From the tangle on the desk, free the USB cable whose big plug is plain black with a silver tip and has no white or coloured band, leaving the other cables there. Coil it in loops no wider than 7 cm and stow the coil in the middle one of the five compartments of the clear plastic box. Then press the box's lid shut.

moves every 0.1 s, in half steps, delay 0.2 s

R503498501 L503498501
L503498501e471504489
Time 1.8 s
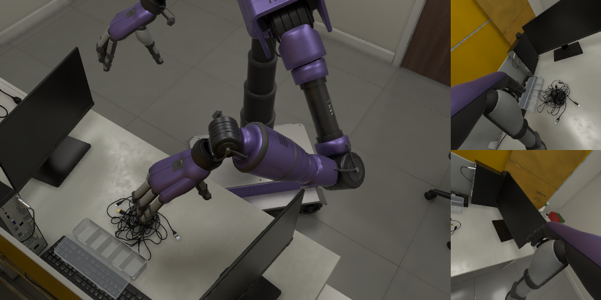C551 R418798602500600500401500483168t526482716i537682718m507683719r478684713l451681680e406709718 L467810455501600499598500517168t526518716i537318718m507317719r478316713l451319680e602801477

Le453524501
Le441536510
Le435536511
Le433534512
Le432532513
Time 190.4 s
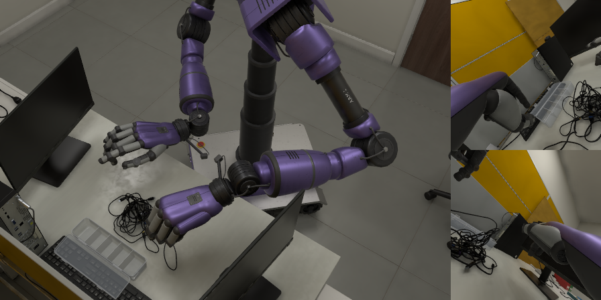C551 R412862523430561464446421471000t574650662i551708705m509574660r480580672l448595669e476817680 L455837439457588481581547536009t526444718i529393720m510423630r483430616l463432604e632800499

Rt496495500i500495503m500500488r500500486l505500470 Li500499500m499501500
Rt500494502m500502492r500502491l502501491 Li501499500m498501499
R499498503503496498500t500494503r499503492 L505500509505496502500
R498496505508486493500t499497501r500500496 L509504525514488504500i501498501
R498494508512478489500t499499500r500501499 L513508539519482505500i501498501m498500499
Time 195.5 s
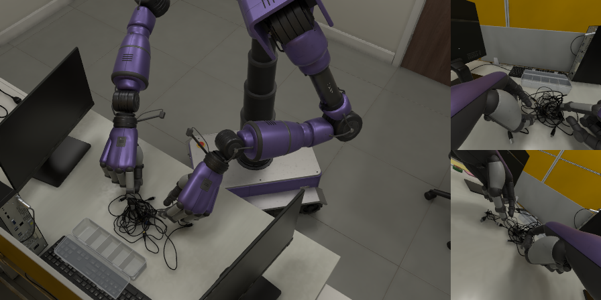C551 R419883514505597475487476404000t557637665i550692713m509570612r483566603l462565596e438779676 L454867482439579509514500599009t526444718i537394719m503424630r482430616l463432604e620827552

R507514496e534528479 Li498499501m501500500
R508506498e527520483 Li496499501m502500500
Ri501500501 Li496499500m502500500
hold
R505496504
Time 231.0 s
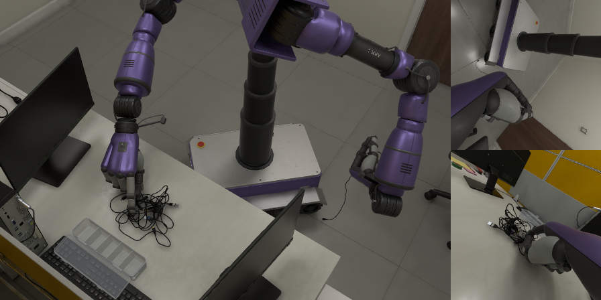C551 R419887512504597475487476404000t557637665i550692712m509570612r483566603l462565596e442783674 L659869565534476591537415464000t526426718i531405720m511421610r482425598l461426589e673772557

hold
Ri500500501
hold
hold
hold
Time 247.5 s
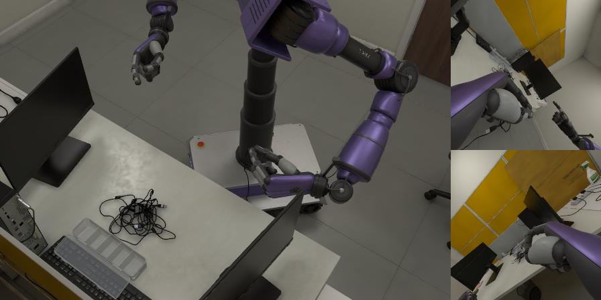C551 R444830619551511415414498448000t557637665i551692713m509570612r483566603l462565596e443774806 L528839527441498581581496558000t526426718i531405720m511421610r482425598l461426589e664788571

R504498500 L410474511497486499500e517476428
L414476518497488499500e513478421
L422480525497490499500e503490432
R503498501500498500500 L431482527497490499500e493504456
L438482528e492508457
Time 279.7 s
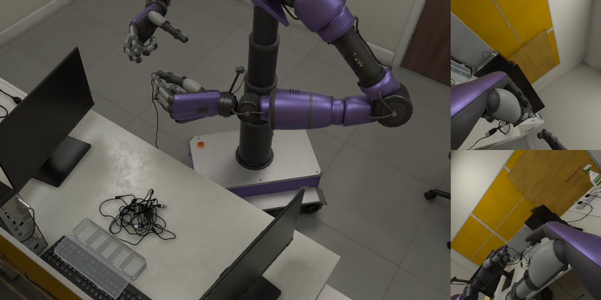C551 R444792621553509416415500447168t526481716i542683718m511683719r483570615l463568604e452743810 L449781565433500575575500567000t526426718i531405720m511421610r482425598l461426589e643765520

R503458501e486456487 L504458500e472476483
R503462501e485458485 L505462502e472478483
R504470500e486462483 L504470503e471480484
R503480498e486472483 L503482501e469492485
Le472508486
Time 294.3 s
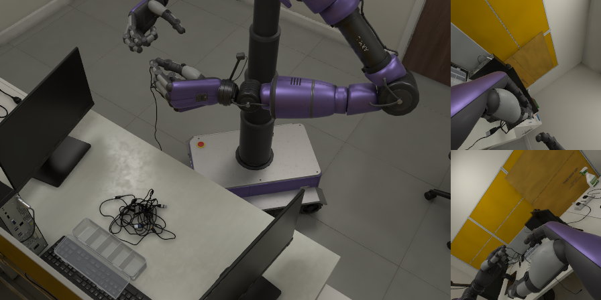C551 R445782618549508413413508452141t526500718i542665719m511668719r483570615l463568604e464742811 L449768565433500575575500567000t526426718i531405720m511421610r482425598l461426589e643752517

R516510487503512489500t500511500i500488500m500488500
R514508488503512489500t500512500i500488500m500488500
R514508488503512489500t500510500i500488500m500488500
R514510488503512489500t500509500i500488500m500488500e581564468
R516510487503514489500t500509500i500488500m500488500e580560462
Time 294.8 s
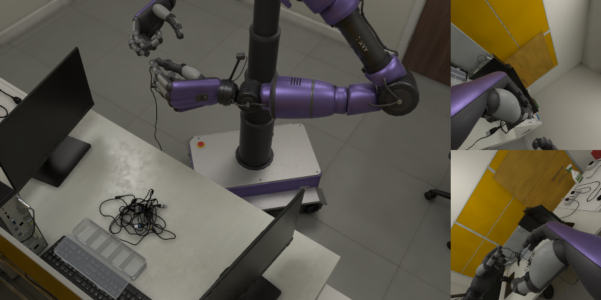C551 R447784615543507410410518459106t526516718i542646719m511650719r483570615l463568604e486759808 L449768565434500575575500566000t526426718i531405720m511421610r482425598l461426589e643752517

R516510487501514490500t500509500i500488500m500488500e580558458
R515510485500512488500t500509500i500488500m500488500e579554453
R513510486502512487500t500509500i500488500m500488500e571548451
R513508486503512489500t500510500i500488500m500488500
R514510488503512489500t500510500i500488500m500488500
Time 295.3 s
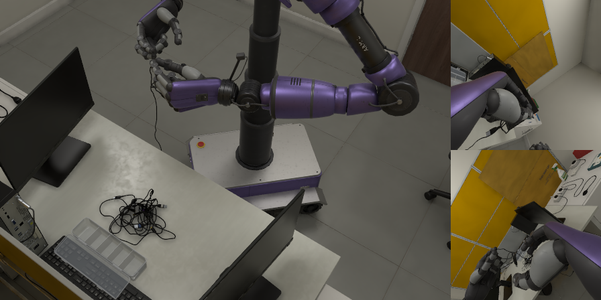C551 R449787611534506406410530469070t526531718i542625719m511629719r483570615l463568604e511773800 L449768565433500575575500567000t526426718i531405720m511421610r482425598l461426589e643752517

R515508485503512489500t500510500i500495500m500488500
R513510486503512489500t500511500i500495500m500495500
R515508485503512489500t500511500m500496500
R515508485503510489500t500504499i500495499m500497499r499500499l501500499
R514508483504510491500t500501500i500499500m500498500r499500501l501500500
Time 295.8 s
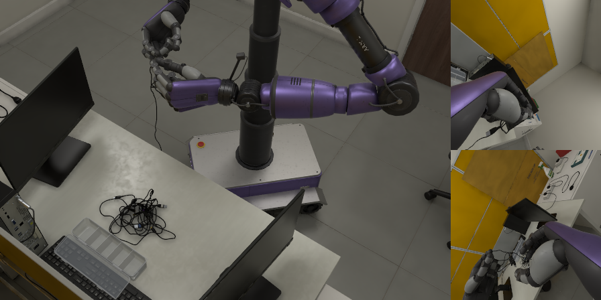C551 R450790608526507404411540479043t527546718i542614720m511615719r483570615l463568604e532781788 L449768565433500575575500567000t526426718i531405720m511421610r482425598l461426589e643752517

R511510482504510491500t500504499i500498499m500499499r499500500l500500499
R512508480503510489500t501511498i499496499m500496499r500501496l500501496
R511506478503510489500t500501500i500501500m501500500r500500501l501500500
R511506478504510491500t500502500i499500500m500498500r500500499l501500499
R509506479504510491500t499495501i500504501m500502501r500500503l501500503
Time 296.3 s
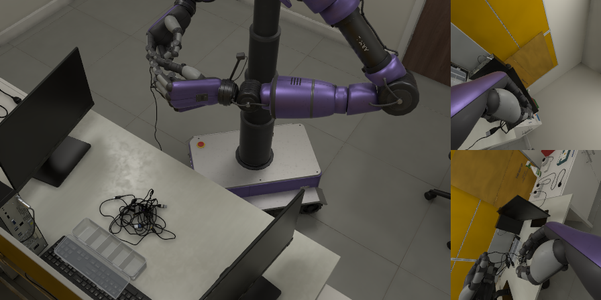C551 R452793604518508402414549488028t527556716i541609718m511611718r482571613l462569602e547786774 L449768565433500575575500567000t526426718i531405720m511421610r482425598l461426589e643752517

R507506480504508491500l500500501
R507506480502506492500
R505504481503506494500e500512452
R505504481503506494500e493510458
R507504480503506494500e486510462
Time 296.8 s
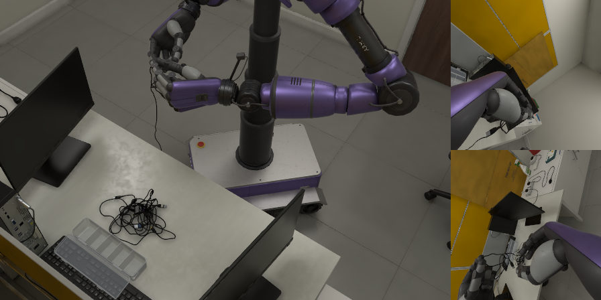C551 R453795598511510401418557497035t526551717i541613719m511612719r483571616l462568604e558787761 L449768565433500575575500567000t526426718i531405720m511421610r482425598l461426589e643752517

R507506480503506494500e480510465
R505504481503506494500e479512466
R504504482503506494500e475512468
R505504481503506494500e473510469
R504504479502506495500e473510469
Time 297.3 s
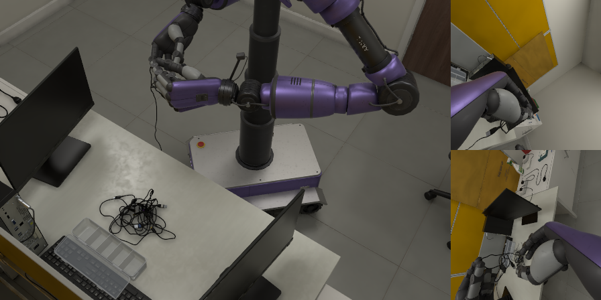C551 R453797593506512401422562502035t526551717i541613719m511612719r483571616l462568604e560788754 L449768565433500575575500567000t526426718i531405720m511421610r482425598l461426589e643752518

R505504481503506494500e473510469
R505506481503504494500e470510471
R505502481502504495500e469510469
R505504481503504494500e469510469
R505504481503506494500e469510469
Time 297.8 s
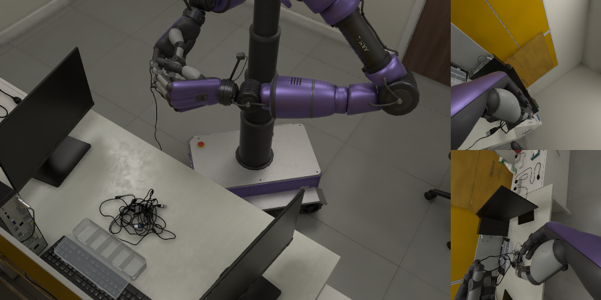C551 R453798587501514401426567508035t526551717i541613719m511612719r483571616l462568604e560789747 L449768565433500575575500567000t526426718i531405720m511421610r482425598l461426589e643752518

R504502479502506495500e467510470
R505506481503506494500e466510471
R504504482503504494500e464508472
R504504482503504494500e464508472
R504504479502504495500e463510470
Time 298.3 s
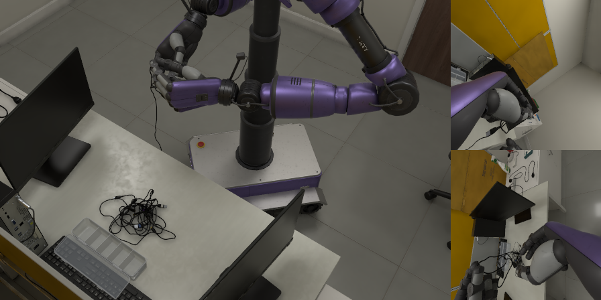C551 R453800582497516401431571514035t526551717i541613719m511612719r483571616l462568604e559790741 L449768565433500575575500567000t526426718i531405720m511421610r482425598l461426589e643752518

R505504481503506494500e464510472
R505504481502506492500e461508471
R505502481503504494500e461506471
R504504482502504495500e462508473
R505502488e464508481
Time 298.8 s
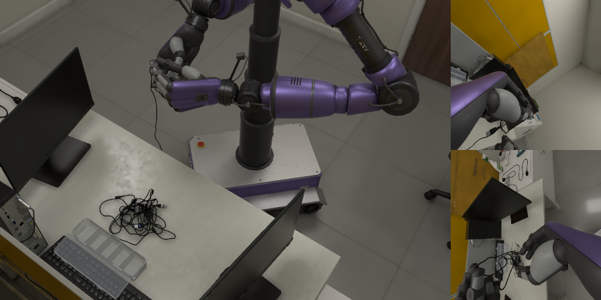C551 R454801577493518402437575519035t526551717i541613719m511612719r483571616l462568604e557790735 L449768565433500575575500567000t526426718i531405720m511421610r482425598l461426589e643752518

R504502495501500497500e468506488
Re470504492
hold
hold
hold
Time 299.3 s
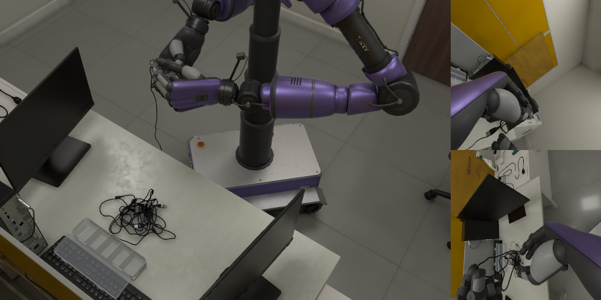C551 R454802575492519402439576520035t526551717i541613719m511612719r483571616l462568604e555791734 L449768565433500575575500567000t526426718i531405720m511421610r482425598l461426589e643752517

hold
hold
R502504487t500504500i500496500m500495500e453508494
R502510476e433512494
R500512470t500504500i500495500e441510485
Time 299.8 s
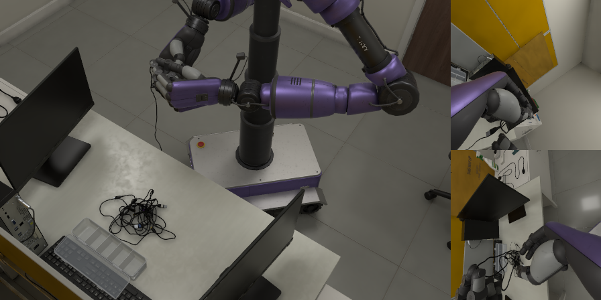C551 R454802574492519402439576520034t526552717i541612719m511611719r483571616l462568604e553791734 L449768565433500575575500567000t526426718i531405720m511421610r482425598l461426589e643752517

R501510472t500499500i501500500m501500500e457506476
R502506476t500504499i500498499m500498499r500500498l501500499e467502473
R503504480t500502500i500499500m500499500r500499500l501500500
R502502483i500498500r500500499
R502502483t500507498i499496499m500497499r500501496l500501496
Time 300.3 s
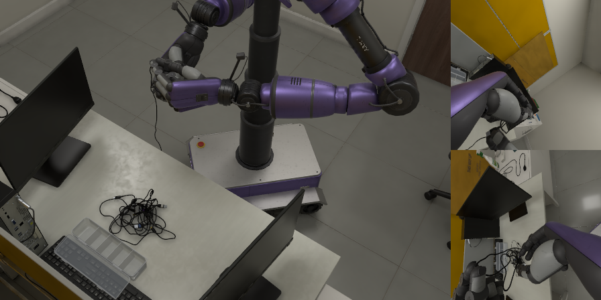C551 R453804567492519402439576520025t527556717i541608719m511607719r483571615l463568604e548792730 L449768565433500575575500567000t526426718i531405720m511421610r482425598l461426589e643752517

R503500489t500500501i500499500m500501500r500500501l500500501
Rt500502500i500499500m500499500r500500501l501500500
Rt500504500i500499500m500498500r500501497l501500497
Rt500498501i500501501m500501501r500500501l501500501
Rt500497501
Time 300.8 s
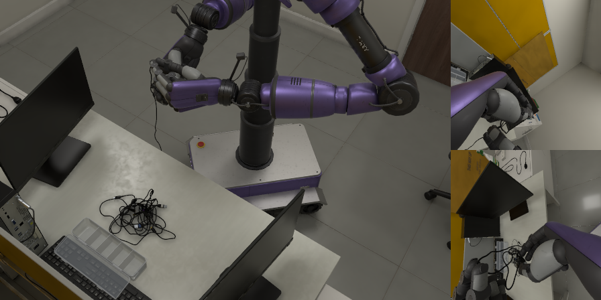C551 R453805564492519402439576520019t527560717i541605719m511605719r483571614l463569602e548792728 L449768565433500575575500567000t526426718i531405720m511421610r482425598l461426589e643752517

Rl500500503
Rt500498500m500501500l500500501
hold
hold
hold
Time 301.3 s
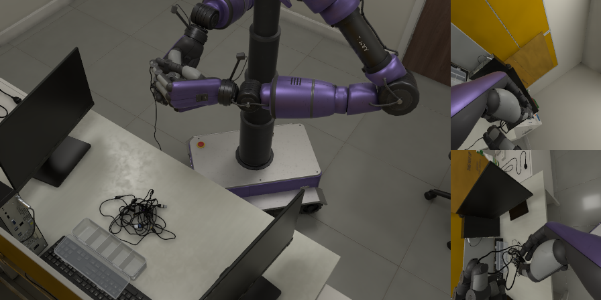C551 R453805564492519402439576520024t526557718i541607720m511607719r483570616l463568604e548792728 L449768565433500575575500567000t526426718i531405720m511421610r482425598l461426589e643752517

Rt500505500i500493500m500495500
hold
Rt500505500i500493499m500495500
Rt500505500i500493499m500495500
Rt500504500i500494500m500495500
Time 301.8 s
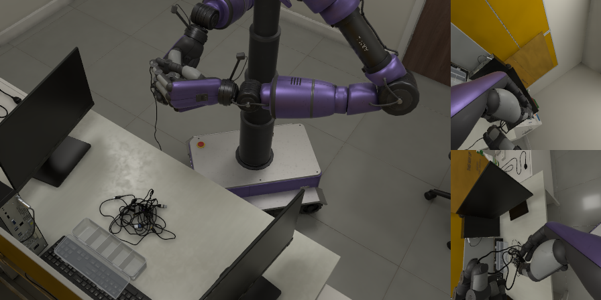C551 R453805564492519402439576520013t527562718i541600720m511602719r483570616l463568604e548792728 L449768565433500575575500567000t526426718i531405720m511421610r482425598l461426589e643752517

Rt500505500i500495500m500495500
Rt500505500i500499500m500495500
Rt500500499m500499500
Rt500510497i499494498m499496498r500500498l501500498
Rt501520493i498488496m499492495r500500495l501501495
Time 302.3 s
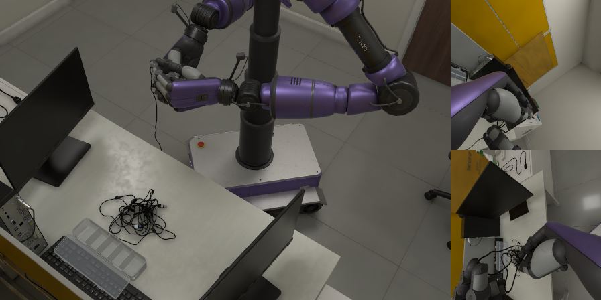C551 R453805564492519402439576520005t527565719i542595720m511596720r483570616l463568604e548792728 L449768565433500575575500567000t526426718i531405720m511421610r482425598l461426589e643752517

Rt502528490i497485495m499488494r500500495
Ri497487495r500500495l501501496
Rr500501495l501501496
Rr500501495l501501496
Rr500501495l501501496
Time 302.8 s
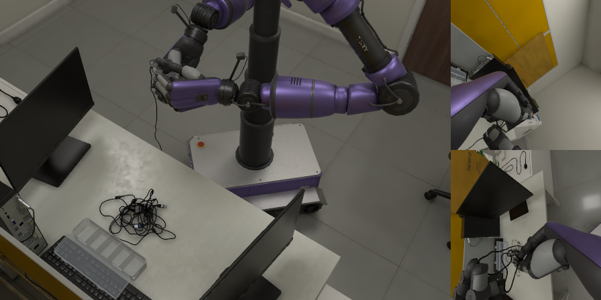C551 R453805564492519402439576520001t526567717i542593719m511595719r483570609l463570598e548792728 L449768565433500575575500567000t526426718i531405720m511421610r482425598l461426589e643752517

Ri497487495r499501495l500501496
hold
R504504503501498506500r499501495l500501496
R503512510505496513500
R503520517506494519500i496487495r500502497l500501497
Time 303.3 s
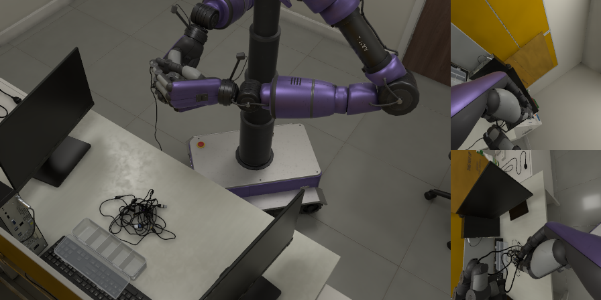C551 R453805565492520402437575520001t526567717i542593719m511595719r483571602l462572592e548792728 L449768565433500575575500567000t526426718i531405720m511421610r482425598l461426589e643752517

R504522519508492523500e461506533
R504524519508492523500r499503499l500501499e459506532
R502524520508492523500e464504529
R504524519507490521500e468504529
R504522519508492523500e469502527
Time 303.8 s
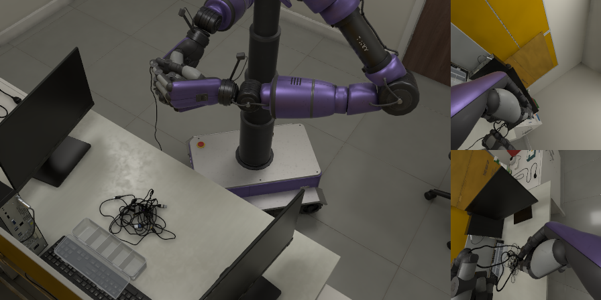C551 R453811569494525403424561521001t526567717i541593719m511595718r482574598l461573589e545792737 L449768565433500575575500567000t526426718i531405720m511421610r482425598l461426589e643752517

R504524519508492523500e471502526
R505524518508492523500e472500525
R505524518507492521500
R504522519507492521500
R505522518506492519500
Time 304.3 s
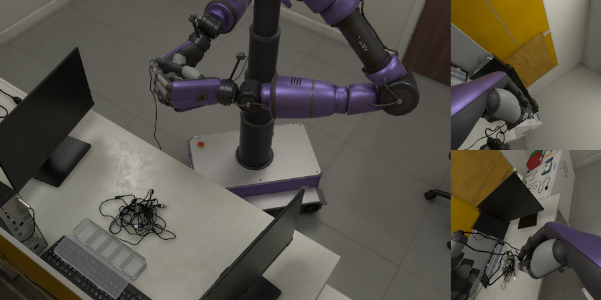C551 R454818573496532405411541518001t526567717i541593719m511595718r482574598l461573589e543792746 L449768565433500575575500567000t526426718i531405720m511421610r482425598l461426589e643752517

R503518514507494517500
R503512510503498510500
R504504503502500503500
hold
hold
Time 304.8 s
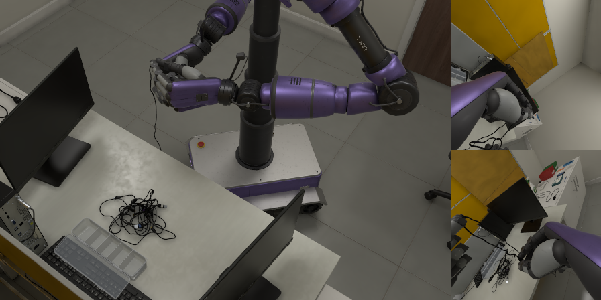C551 R454823577496537407405527514001t526567717i541593719m511595718r482574598l461573589e543792750 L449768565433500575575500567000t526426718i531405720m511421610r482425598l461426589e643752517

hold
hold
hold
R501500502
hold
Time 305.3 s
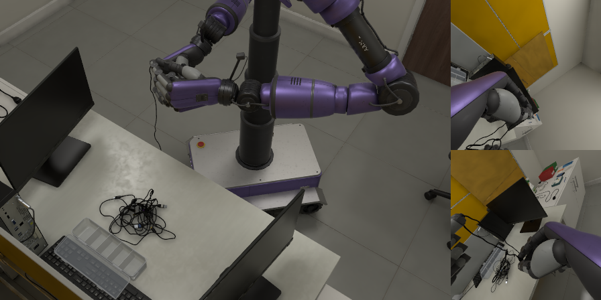C551 R454823577496537407405527515001t526567717i541593719m511595718r482574598l461573589e543792750 L449768565433500575575500567000t526426718i531405720m511421610r482425598l461426589e643752517

hold
hold
hold
R502516503500500504500
R502534508501498506500e481502499
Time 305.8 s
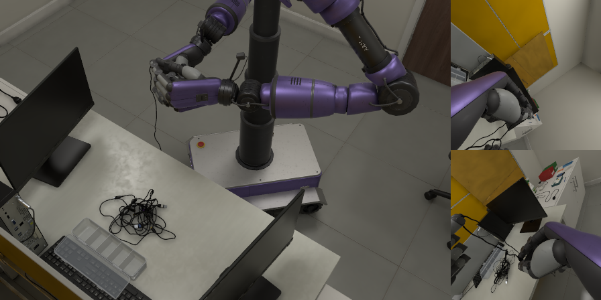C551 R454823577496537407405527515001t526567717i541593719m511595718r482574598l461573589e543792750 L449768565433500575575500567000t526426718i531405720m511421610r482425598l461426589e643752517

R503544510502498508500e482502501
R503544510502498508500
R503546510502498508500
R503544510502498508500
R503544510504500507500
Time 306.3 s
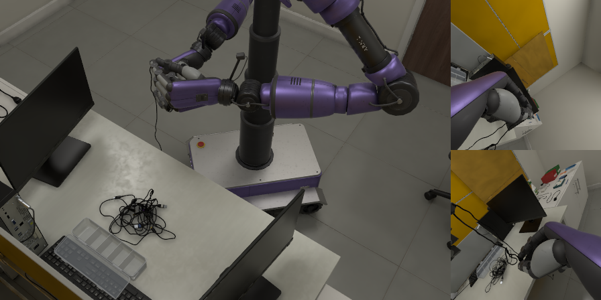C551 R454834579496538408403519512001t526567717i541593719m511595718r482574598l461573589e546791751 L449768565433500575575500567000t526426718i531405720m511421610r482425598l461426589e643752517

R502542508504500507500e494502485
R502542508505500509500e493504483
R500542509504500507500e498504480
R505542509504498507500e503502477
R503542510502498508500e508500473
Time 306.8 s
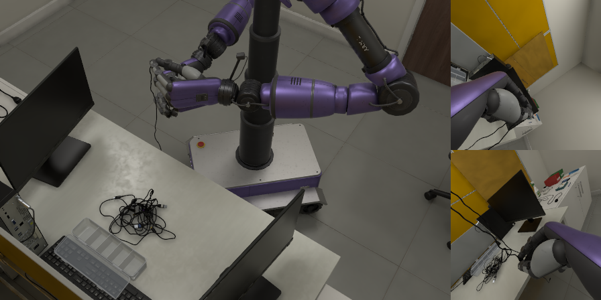C551 R453846581495540409401512511001t526567717i541593719m511595718r482574598l461573589e551791748 L449768565433500575575500567000t526426718i531405720m511421610r482425598l461426589e643752517

R502542508502500508500e513500465
R502542508504502507500
R504538507504502507500
R504534507505502504500
R506524506504502503500
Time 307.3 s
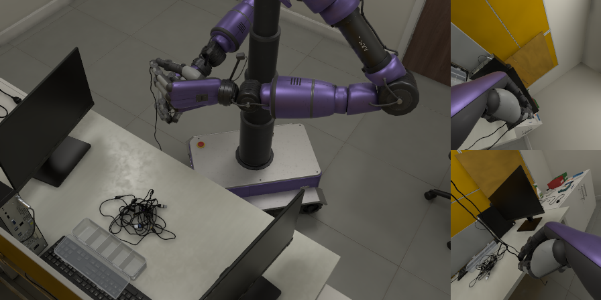C551 R453856583494541409400504508001t526567717i541593719m511595718r482574598l461573589e561789740 L449769565433500575575500567000t526426718i531405720m511421610r482425598l461426589e643752517

hold
hold
hold
hold
hold
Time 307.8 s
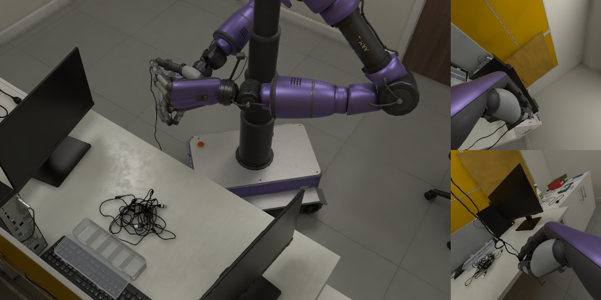C551 R453858584493542410400504509001t526567717i541593719m511595718r482574598l461573589e566788736 L449768565433500575575500567000t526426718i531405720m511421610r482425598l461426589e643752517

R503510501
R504518503
R505522504
R505522504
R504522503
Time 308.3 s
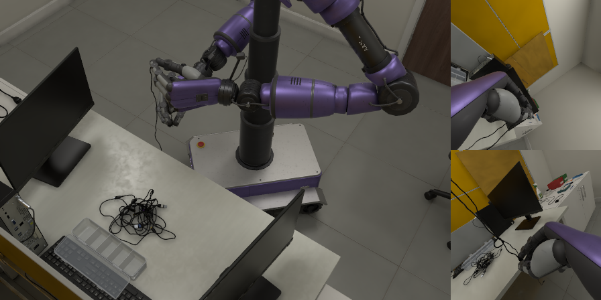C551 R453862584494542410400504508001t526567717i541593719m511595718r482574598l461573589e569787731 L449768565433500575575500567000t526426718i531405720m511421610r482425598l461426589e643752518

R506524503
R505524504
R505522504
R503514501
R504508500
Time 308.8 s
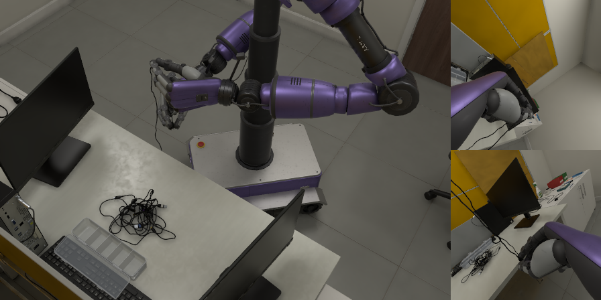C551 R454867585494542409400504509001t526567717i541593719m511595718r482574598l461573589e575784719 L449769565433500575575500567000t526426718i531405720m511421610r482425598l461426589e643752518

hold
hold
R504500500503498505500e465514515
R503496498506494510500e465516515
R501492497511490515500 L503496501
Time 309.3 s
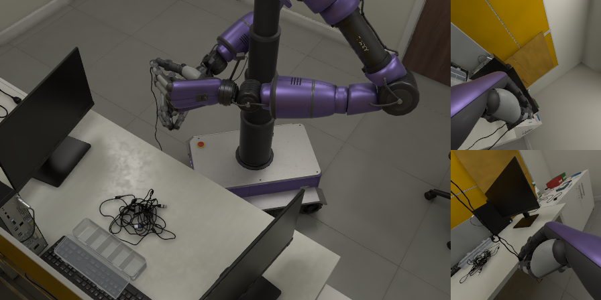C551 R454867585493542410400502509001t526567717i541593719m511595718r482574598l461573589e576784719 L449768565433500575575500567000t526426718i531405720m511421610r482425598l461426589e643752517

R500490496513488520500e449522536 L503494501
R499490498515484523500
R502490499515482523500 L502494503
R500486500515480523500
R502488499514478524500 L501494502
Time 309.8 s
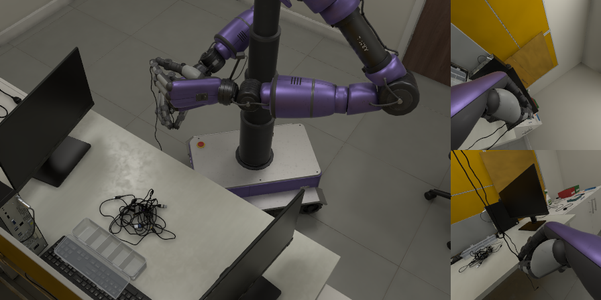C551 R453865585495553415401484496001t526567717i541593719m511595718r482574598l461573589e570787727 L449768565433500575575500567000t526426718i531405720m511421610r482425598l461426589e643752517

R500488500513478523500 L501494502
R502488499511476524500 L501494502
R503488501510476522500 L501494502
R503488501509474520500 L501494502
R503488501507472521500 L499494503
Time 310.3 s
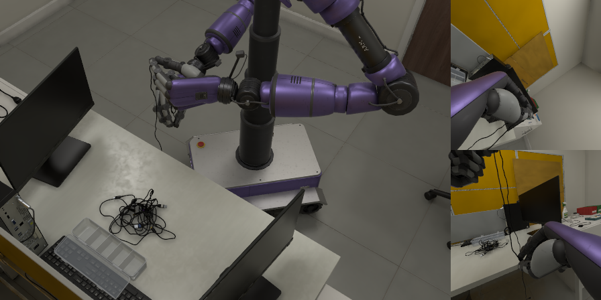C551 R453862585498563422409466475001t526567717i541593719m511595718r482574598l461573589e551791745 L448767565433500575575500567000t526426718i531405720m511421610r482425598l461426589e643752518

R502490503506472522500 L497494504
R505490504503470521500 L499494503
R505488502502472520500e428500515 L504494503
R505490504502472520500e431500511 L502494503
R503488505502472520500e442498503 L496492505
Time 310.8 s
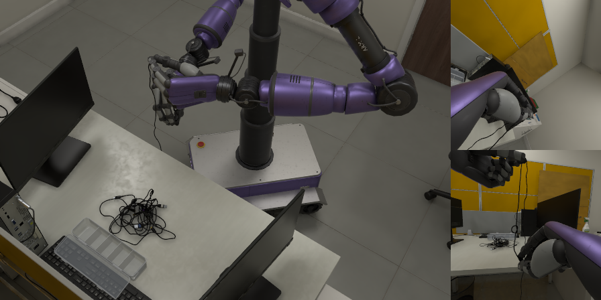C551 R454859585503568427428450451001t526567717i541594720m511595718r482574598l461573589e532791756 L448765566433500575575500567000t526426718i531405720m511421610r482425598l461426589e642753518

R505488504499470519500e442498498 L496492505502500499500
R507488505499470519500e437496498 L497494504
R505488509501470518500e437496498 L496494505501500497500
R507484508500470516500e436494497 L493490508502500499500
R506484510500470516500 L493492508502500499500
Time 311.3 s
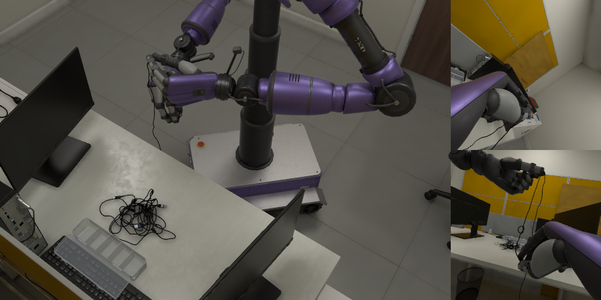C551 R455856586510570429454440435001t526567717i541594720m511595718r482574598l461573589e521790759 L446764567433500575575498567000t526426718i531405720m511421610r482425598l461426589e641755518

R509486511498470517500 L492494507503500498500
R507484512497470515500 L492492507503500496500
R509486511499470514500 L492494507503500496500
R507486512499470514500 L492494507503500496500
R508486514496468514500 L491496509503500496500
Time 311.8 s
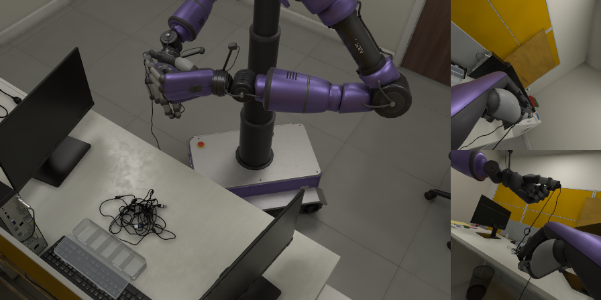C551 R457852589517571431479434427001t526567717i541594720m511594718r482574598l461573589e508788761 L443762569433500575574494567000t526426718i531405720m511421610r482425598l461426589e638757519

R511486515495468512500 L491496509505500497500
R512488516494468510500 L491498508504500495500
R513490520491468508500 L489502509506500494500
R514490524485470506500 L487504510505500493500
R518490529481472504500 L488506511507500492500
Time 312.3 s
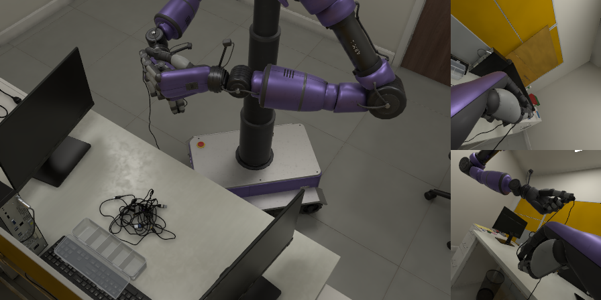C551 R460848594529568433510428431001t526567717i541594720m511594718r482574598l461573589e496786758 L439763572433500575574487566000t526426718i531405720m511421610r482425598l461426589e635760521

R521488529479472500500 L489504513509500491500
R523488528478476498500 L490506510509500491500
R519488526480480497500 L489508509507500492500
R518490520485484497500 L492506507505500493500
R514492513492488498500 L496504505504500495500
